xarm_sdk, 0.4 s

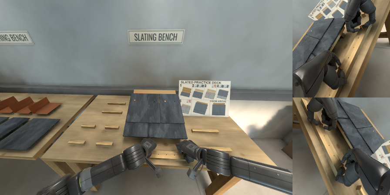R 421 -183 799, 16 -4 -99, 84 53 12, 10, tips 18 29 106, 18 64 108, 6 43 74, -10 40 66, -21 39 60. L 423 1 798, 17 4 -99, -84 54 -12, 10, tips 17 -29 107, 18 -65 108, 7 -43 74, -10 -40 66, -22 -39 60. Base. Head 3 28. Camera 120 3 1365, 84 5 -53, 5 -100 0
right.set_servo_cartesian([421.4, -182.9, 798.5, 173.3, 6.7, 121.5])
right.set_gripper_position(87)
right.move_thumb(17.7, 28.9, 106.1)
right.move_index(18.0, 64.3, 108.0)
right.move_middle(6.4, 43.1, 73.7)
right.move_ring(-10.0, 40.1, 66.1)
right.move_little(-21.0, 38.7, 59.6)
left.set_servo_cartesian([422.9, 0.7, 797.8, -173.1, 7.1, -121.8])
left.set_gripper_position(88)
left.move_thumb(17.2, -29.1, 106.5)
left.move_index(17.5, -64.8, 107.5)
left.move_middle(6.6, -43.4, 73.8)
left.move_ring(-9.5, -39.7, 66.4)
left.move_little(-21.6, -39.1, 59.6)
base.move(0.0, 0.0, 0.0)
head.move(3.0, 28.1)

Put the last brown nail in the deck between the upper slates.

right.set_servo_cartesian([421.4, -182.8, 798.6, 173.3, 6.7, 121.5])
right.set_gripper_position(13)
right.move_thumb(17.7, 33.4, 106.1)
right.move_index(19.0, 55.8, 107.6)
right.move_middle(6.5, 43.1, 73.8)
right.move_ring(-10.1, 40.1, 65.8)
right.move_little(-20.7, 38.7, 59.6)
left.set_servo_cartesian([423.0, 0.8, 797.7, -173.1, 7.1, -121.7])
left.set_gripper_position(14)
left.move_thumb(17.2, -33.7, 106.5)
left.move_index(17.9, -56.4, 107.7)
left.move_middle(6.6, -43.4, 73.9)
left.move_ring(-9.5, -39.7, 66.5)
left.move_little(-21.5, -39.1, 59.6)
base.move(0.0, -0.1, 0.0)
head.move(3.1, 28.2)
